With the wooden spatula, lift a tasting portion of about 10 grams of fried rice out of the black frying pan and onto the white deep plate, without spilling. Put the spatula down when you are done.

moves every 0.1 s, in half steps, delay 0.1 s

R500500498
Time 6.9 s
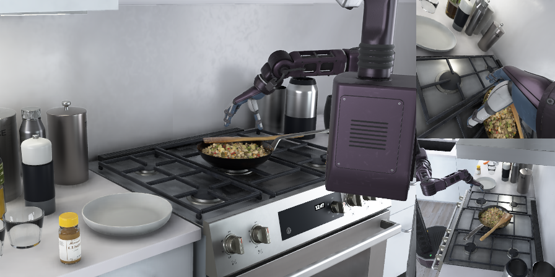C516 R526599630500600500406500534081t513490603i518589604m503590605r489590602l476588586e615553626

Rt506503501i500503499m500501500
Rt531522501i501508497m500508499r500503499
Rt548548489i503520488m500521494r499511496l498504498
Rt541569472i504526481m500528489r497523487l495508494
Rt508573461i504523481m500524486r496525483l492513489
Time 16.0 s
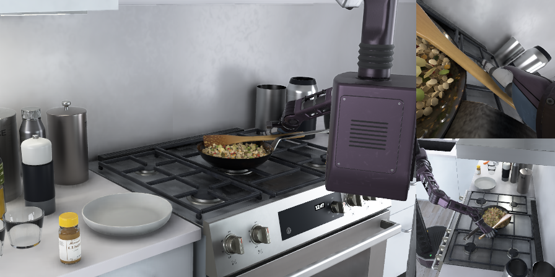C516 R562638709497598520487479597000t554580567i519550575m504551579r489548575l476543565e607573629

Ri500495491m501495490r501495491l500497492
Ri500495491m501495490r500495490l500497492
Ri500495491m500495490r500495490l500501501
Ri500497493m500496492r500496492l500501502
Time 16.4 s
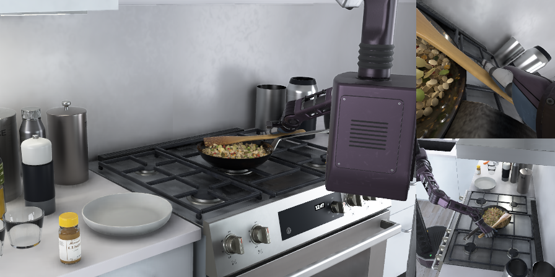C516 R562638709497598520488479597000t554580567i519543564m505544566r490541562l476539555e607573629

Ri500500499m499500500r500501500l500501500
Ri500500499m499500500r500500499l500500499
Rm500500499
Rm500500498r500500499l500500499
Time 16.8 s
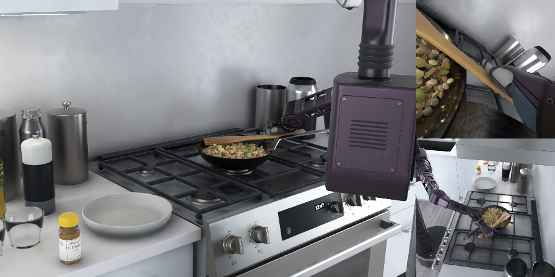C516 R562638709497598520487479597000t554580567i519542562m504542563r490540559l476540557e607573629

Ri500500498m500500498r500500499
R500496498m500500498
R500488498502498498500i500499497m500500497r500500498l500500499
R500476500505496497500r500500498
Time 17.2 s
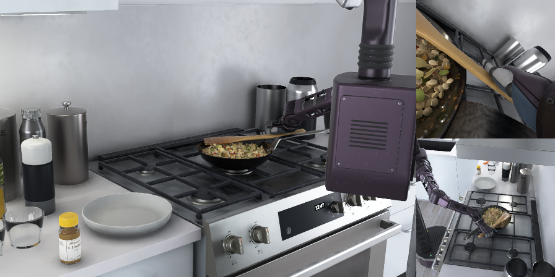C516 R562638709497598520487479597000t554580567i519542561m504542560r490539558l476540556e607573629

R498464502507494495500m500500497r500500498
R502452500509494492500r500500498l500500499
R509440494510494490500i500500497m500500497r500500498
R523436483512496487500r500500498
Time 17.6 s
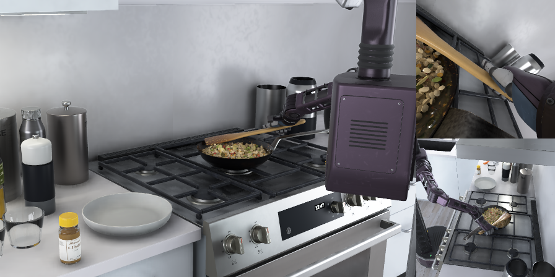C516 R563630709500597525483475595000t555580567i519541560m504542558r490539555l476540555e609569629

R537438470511498485500r500500498l500500499
R553442457509502484500m500500497r500500498
R566446444509508482500i500500497r500500498e544418473
R575454436507510482500r500500498l500500499
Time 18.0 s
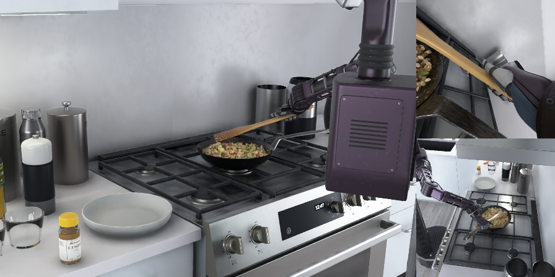C516 R571618704510594532480470593000t555580567i519541559m504541557r490539553l476540554e615555626

R578458429506512480500
R578460429506514480500i500500497r500500498
R572462431506514480500m500500497l500500499
R563466438505512483500
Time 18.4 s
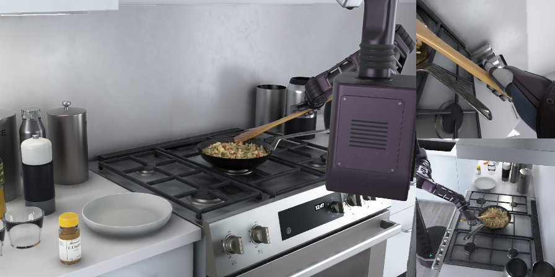C516 R587610690524590536483467593000t555581567i518540559m504540556r490539552l476540553e623540619

R551472449503510485500i501500497r500500498
R537480462502508489500l500500499
R523486473502504491500
R511492485501502496500i500500497r500500498
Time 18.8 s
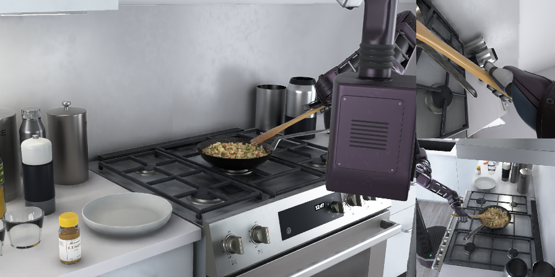C516 R597605681534586537486466593000t555581567i519539558m504540556r490538552l476540551e627531613

R505498493500502498500l500500499
hold
Ri500500497
Rl500500499
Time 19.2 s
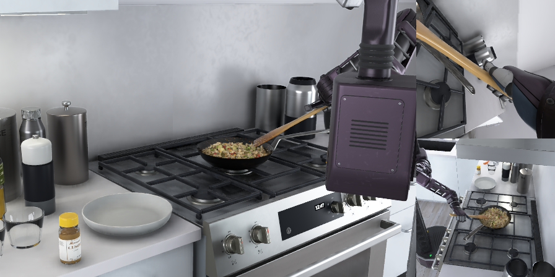C516 R598604680536586537486466593000t555581567i519539558m504540556r490538552l476540550e627529611

hold
hold
R493502497498502500500l500500499
R487506496494506501500
R477510498490510500500
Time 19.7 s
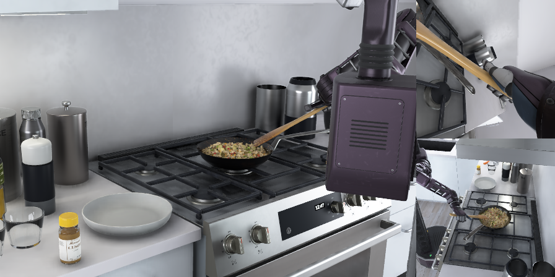C516 R598604680536586536487466593000t555581567i519539558m504540555r490538552l475540549e627530612

R469516500488512500500
R465520501490510502500l500500499
R465520501494506501500
R469520500
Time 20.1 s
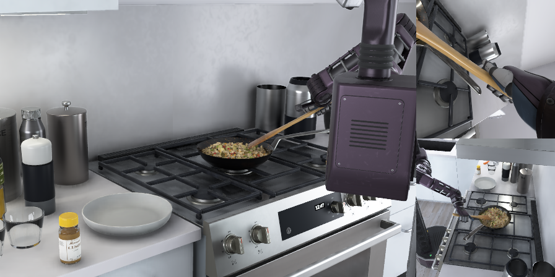C516 R593608680538588527494473596000t555581567i519539558m504540555r490538552l475540549e624533616

R471518500
R469518500500500502500m500500497
R469518500
R472520502500500502500
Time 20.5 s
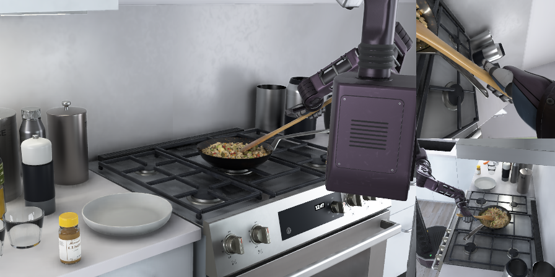C516 R587611680538589526495474596000t555581567i519539558m504539555r490538552l475540548e621539620

R472520502500500502500r500501498
R474520501501500504500
R475520499501500506500
R479522498502500508500
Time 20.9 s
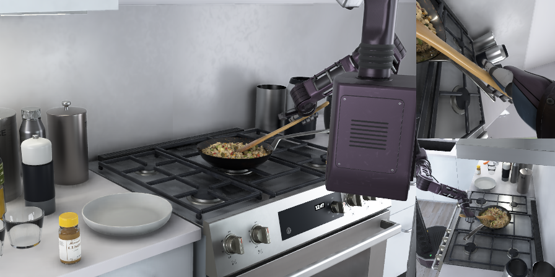C516 R582616681537589526495474596000t555581567i519539558m504539555r490537551l476540548e619545623

R484522499502500508500
R486520501500498510500
R488518500500498510500
R491514498502500512500
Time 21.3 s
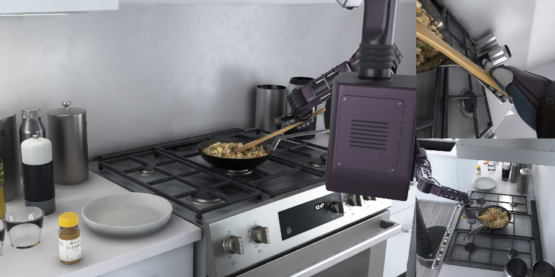C516 R578620681531591527497473596000t555581567i519539558m504539555r490537551l476540548e618548624

R493510497502500512500
R495506497502500512500
R498504498500500512500
R502504498501500514500
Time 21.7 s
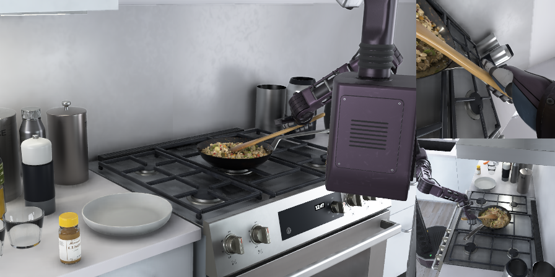C516 R577623682524593528499472596000t555581567i519539558m504539555r490537551l476540548e618549624

R504502497501500516500
R505502497502500518500
R505500497504500518500
R505500497504500518500
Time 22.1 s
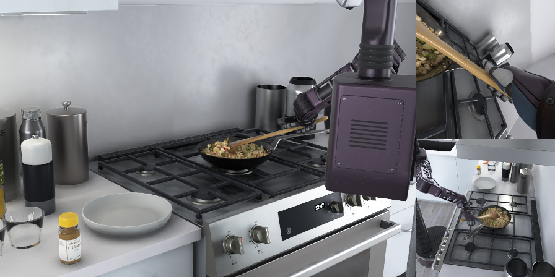C516 R577624682514595528502471596000t555581567i519539558m504539555r490537551l476540548e619547623

R508498498502500520500
R508496498502500520500
R507496496502500518500
R505496497501500514500
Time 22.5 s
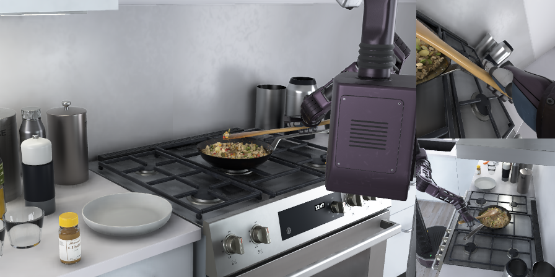C516 R578624682502595530505470595000t555581567i519539558m504539555r490537551l476540548e622545621

R502496498500500510500
hold
hold
hold
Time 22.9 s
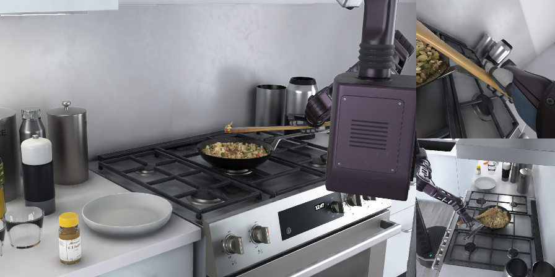C516 R579623681495595530508470595000t555581567i519539558m504539555r490537551l476540548e623544620

hold
hold
R505494497501500496500
R513486495500500490500
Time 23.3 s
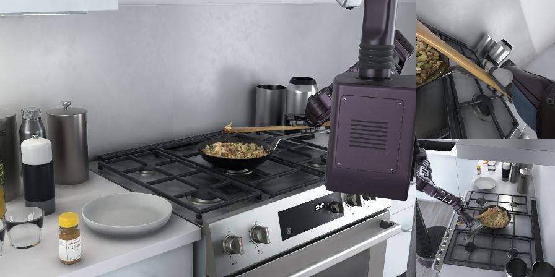C516 R579623681495595530508470595000t555581567i519539558m504539555r490537551l476540548e623544620

R526476495498500482500
R536466495499500474500
R540462494498500470500e491458487
R537460493498500468500
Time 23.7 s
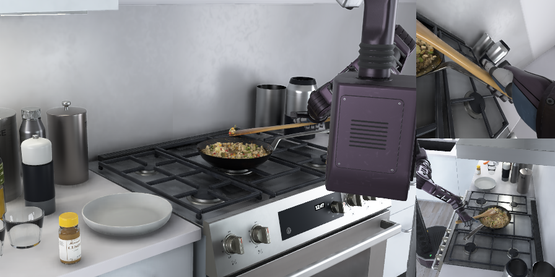C516 R584619681506595530504470595000t555581567i519539558m504539555r490537551l476540548e624539619

R531462494497500466500
R526464495498500468500
R514474497499500474500
R502486498498500480500
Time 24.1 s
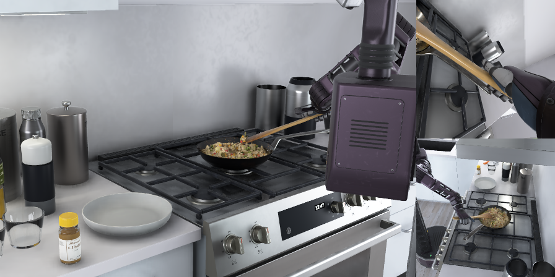C516 R592612680527592528497471596000t555581567i519539558m504539555r490537551l476540548e621531616

R486500501
R476510501499500496500
R472516502500500498500
R470516502
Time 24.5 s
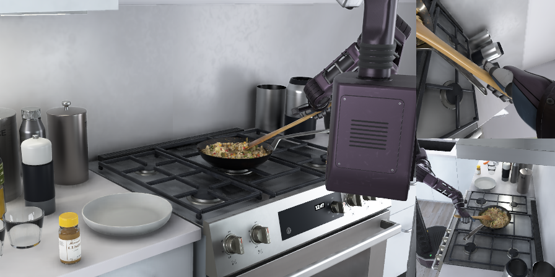C516 R591611680535589527495473596000t555581567i519539558m504539555r490537551l476540548e618532618

R467516500
R469516500502500500500
R471516500
R472518502
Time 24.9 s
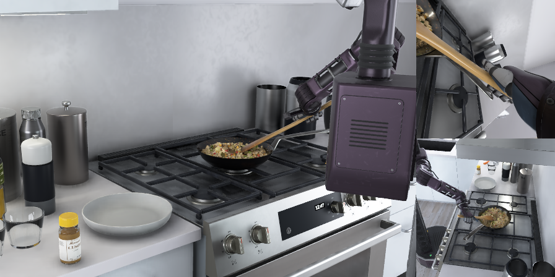C516 R585615681536589527494473596000t555581567i519539558m504539555r490537551l476540548e616537621

R474518501501500504500
R480520500501500506500
R482522500502500508500
R484522499500500510500
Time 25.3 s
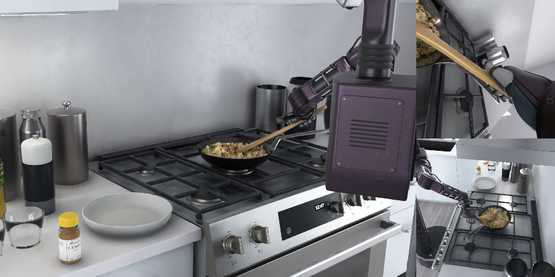C516 R580619681535590528495472596000t554581567i519539558m504539555r490537551l476540548e615543624

R485518499500500512500
R489516498502498512500
R491510498502498510500
R495504497502500510500
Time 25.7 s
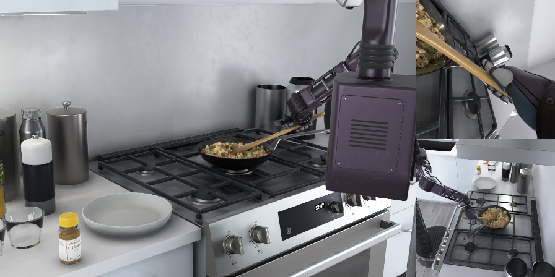C516 R577623682528592529497471596000t554581567i519539558m504539555r490537551l476540548e615547625

R498498498500500510500
R500498498500500512500
R502498498500500512500
R502500498503500514500
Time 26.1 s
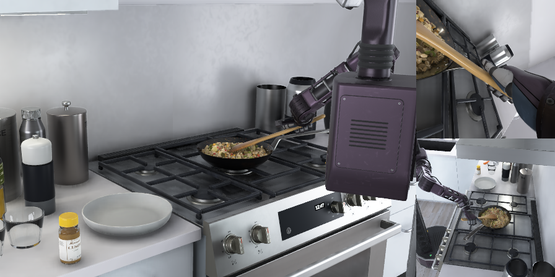C516 R577623682521593529499470596000t554581567i519539558m504539555r490537551l476540548e616546624

R504500497503500516500
R505500497502500518500
R507500496502500520500
R507498496502500520500
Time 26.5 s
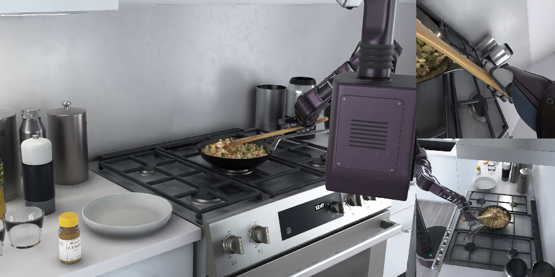C516 R577624682512594531502469595000t554581567i519539558m504539555r490537551l476540548e617544623

R507496496502500520500
R508496498502500518500
R505496497501500514500
R504498497502500510500
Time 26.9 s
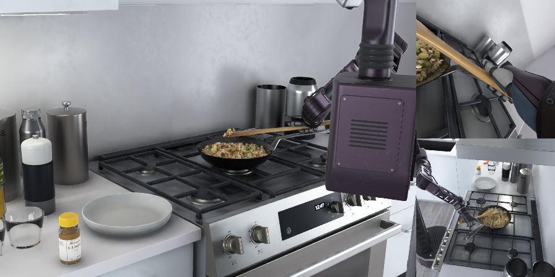C516 R578624682499595532506468595000t554581567i519539558m504539555r490537551l476540548e620542622

hold
hold
hold
hold
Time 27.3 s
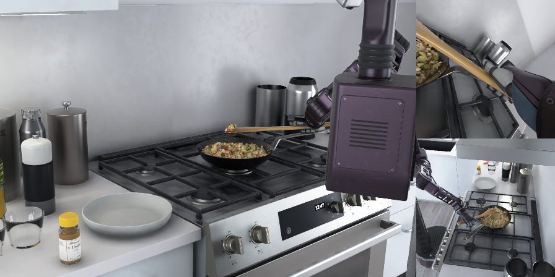C516 R579624682495594533507468594000t554581567i519539558m504539555r490537551l476540548e620542621

hold
R495498495
R492496491500498500500
R485496485500496502500
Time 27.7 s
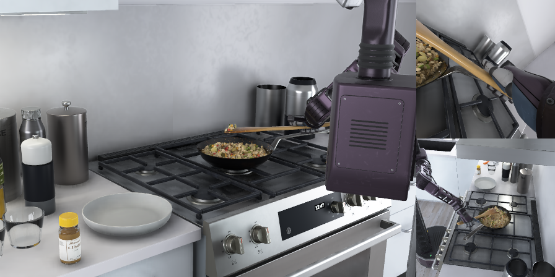C516 R579623681495594533507468594000t554581567i519539558m504539555r490537551l476540548e620542621

R480496482500494502500
R472496473498492502500
R467494468499490504500
R460494463501488504500
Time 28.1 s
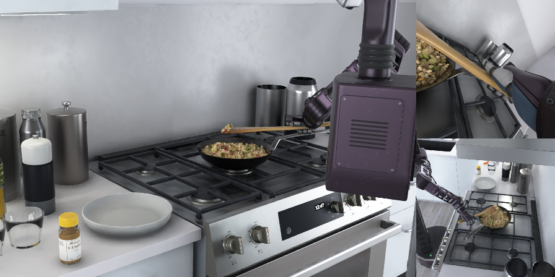C516 R575623678493594532504468595000t554581567i519539558m504539555r490537551l476540548e621541621

R451494461501484504500
R445498460501480504500
R440502463499476504500e489512508
R436506466499474504500
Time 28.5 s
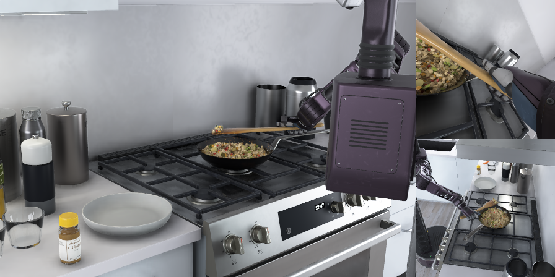C516 R566622671487594532495468594000t554581567i519539558m504539555r490537551l476540548e620543621

R433508469498472502500
R427512472500470502500
R422516475500468502500
R416518478498466502500
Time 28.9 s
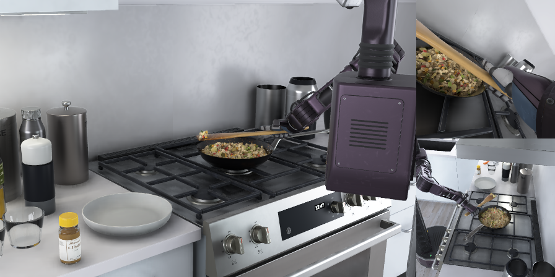C516 R553624665480594528478468592000t554581567i519539558m504539555r490537551l476540548e618547624

R412518477498464502500
R407518476500464502500
R403518472500464502500
R398518471500464502500
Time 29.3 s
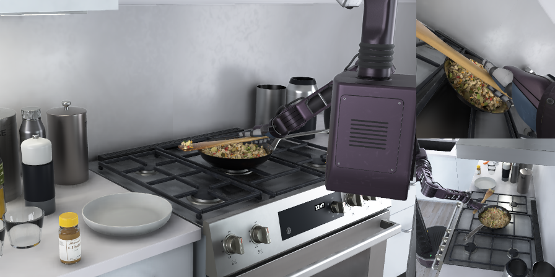C516 R535628661473594522457468584000t554581567i519539558m504539555r490537551l476540548e614558627

R394520468500464502500
R393518464500464502500
R392516460500466502500
R396514459500468502500
